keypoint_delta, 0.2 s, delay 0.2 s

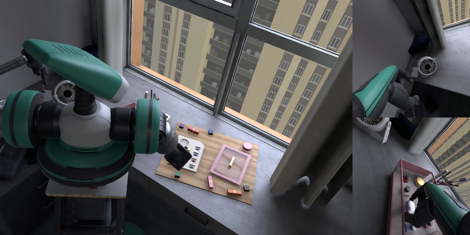R -117 1191 1185, 1 100 -1, -10 1 99, 19, tips 14 23 124, 15 68 125, 6 45 65, -10 42 58, -22 41 52. L -511 904 1174, 1 100 0, 21 0 -98, 23, tips 15 -21 124, 15 -73 126, 7 -44 74, -10 -40 66, -22 -39 60. Base. Camera 2046, 8 67 74, 99 -13 0

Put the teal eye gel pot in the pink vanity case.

R500503500499500515502499485t501504499i501496499m500500500r500500500l501499501 L500500500501500495499500504t500500500i500500500m500500500r500500499l501500500 B500500500
